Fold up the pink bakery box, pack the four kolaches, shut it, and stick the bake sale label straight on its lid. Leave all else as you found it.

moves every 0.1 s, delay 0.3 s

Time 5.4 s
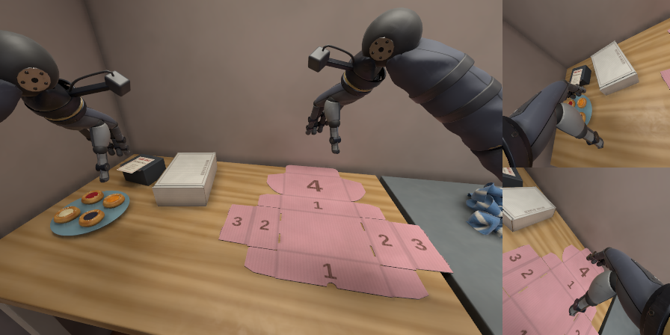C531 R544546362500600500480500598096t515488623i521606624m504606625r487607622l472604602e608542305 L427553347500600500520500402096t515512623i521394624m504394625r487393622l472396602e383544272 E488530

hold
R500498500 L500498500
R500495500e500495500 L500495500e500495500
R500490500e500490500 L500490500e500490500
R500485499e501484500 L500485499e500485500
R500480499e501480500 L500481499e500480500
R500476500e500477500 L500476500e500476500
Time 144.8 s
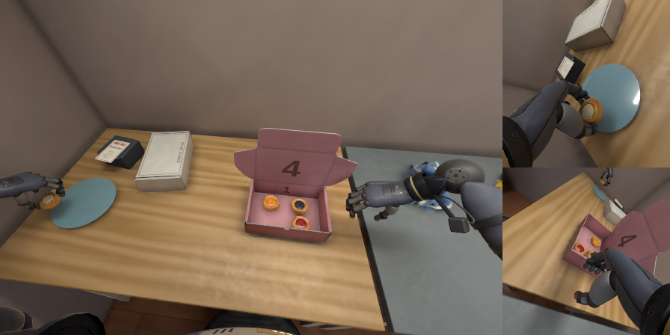C551 R584633314500600501402500521052t515513624i521580625m504581625r488581621l473583609e628596237 L338643336485598510443500418048t515486625i524422626m506424625r490460564l479461557e364560251 E503550

L554499497500509499500
L553499497500509499500
L553499496500509500500
L554500496500509500500
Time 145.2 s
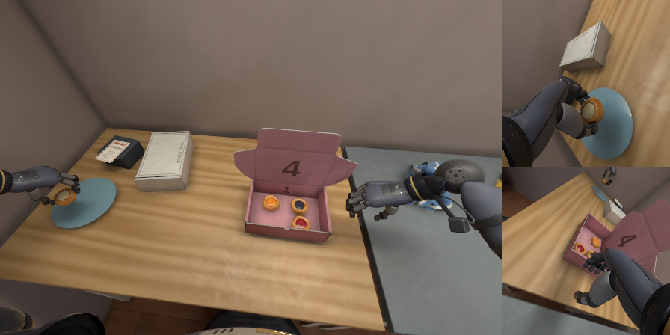C551 R584633314500600501402500521052t515513624i521580625m504581625r488581621l473583609e628596237 L356635335487598512432500427048t515486625i524422626m506424625r490460564l479461557e363552245 E503550

L554499497500509499500
L553499498500509499500
L553499497500509499500
L553499497500510500500
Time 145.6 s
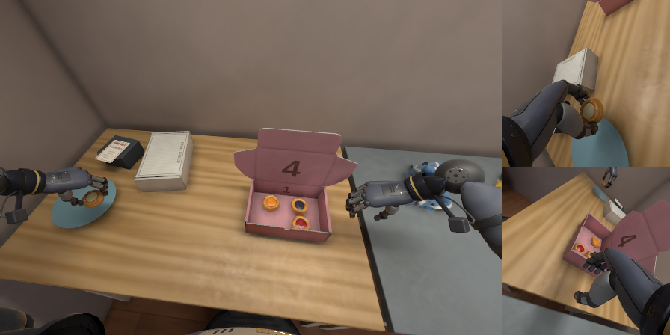C551 R584633314500600501402500521052t515513624i521580625m504581625r488581621l473583609e628596237 L382635333488598514422499438048t515486625i524422626m506424625r490460564l479461557e363550244 E503550

L553499497500509500500
L554499497500509499500
L554499497500509499500
L553499497500509500500
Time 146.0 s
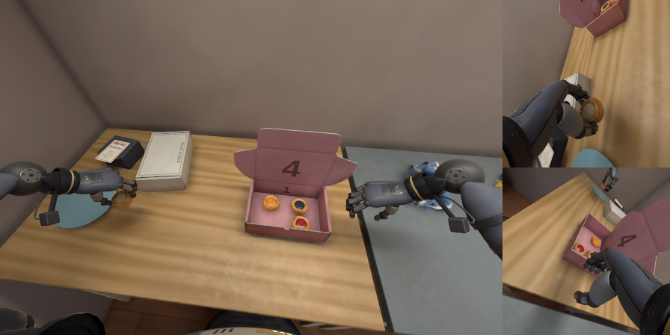C551 R584633314500600501402500521052t515513624i521580625m504581625r488581621l473583609e628596237 L405635331491598515414500449048t515486625i524422626m506424625r490460564l479461557e363553247 E503550

L553499497500509500500
L553499497500509499500
L553499497500509499500
L553499497500509500500e516526531
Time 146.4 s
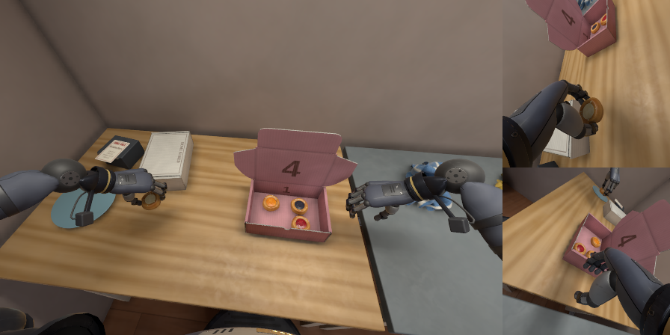C551 R584633314500600501402500521052t515513624i521580625m504581625r488581621l473583609e628596237 L428634330493598516408500461048t515486625i524422626m506424625r490460564l479461557e365562254 E503550

L553499497500510500500
L554499497500510500500
L553500496500509500500
L553499496500509500500
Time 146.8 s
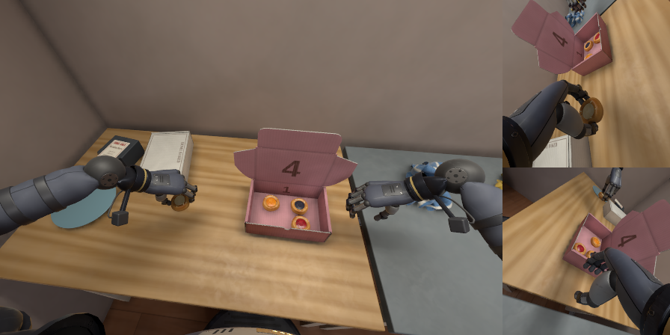C551 R584633314500600501402500521052t515513624i521580625m504581625r488581621l473583609e628596237 L448634329495598517404500472048t515486625i524422626m506424625r490460564l479461557e370574265 E503550

L553498497500509499500
L553499497500509499500
L553499497500509500500
L553499497500509500500
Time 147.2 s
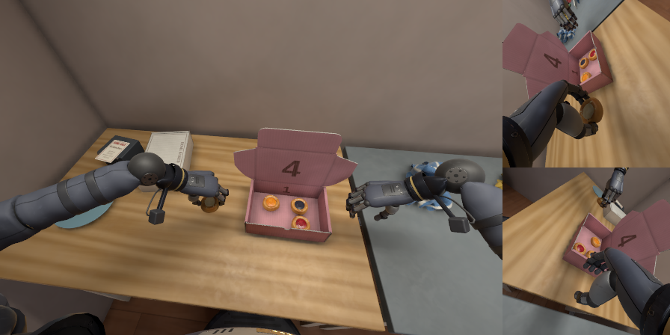C551 R583633314500600501402500521052t515513624i521580625m504581625r488581621l473583609e628596237 L474634327498598517401500488048t515486625i524422626m506424625r490460564l479461557e382586279 E503550

L553501497500509500500
L551505497500508500500
L543518497501507499500
L532533497501505499500
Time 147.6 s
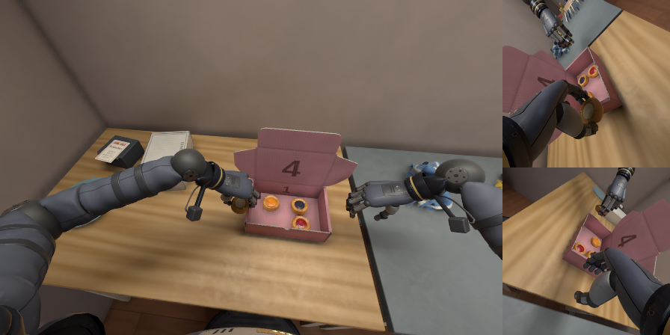C551 R583633314500600501402500521052t515513624i521580625m504581625r488581621l473583609e628596237 L497633326500599517400500502048t515486625i524422626m506424625r490460564l479461557e399594293 E503550

L518542498
L507544499
L501539499
L500529499
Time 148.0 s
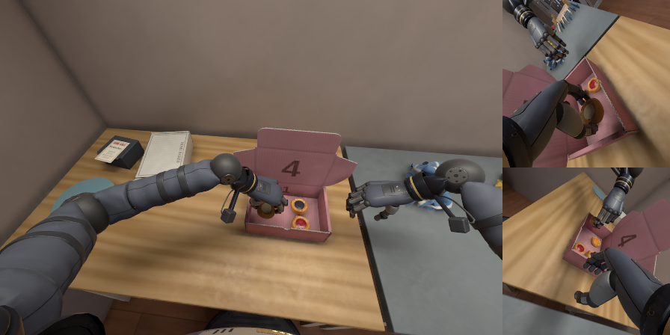C551 R583633314500600501402500521052t515513624i521580625m504581625r488581621l473583609e628596237 L515641324502598517401500512048t515486625i524422626m506424625r490460564l479461557e415600299 E503550

L500518500
L500510500500500500500
hold
hold
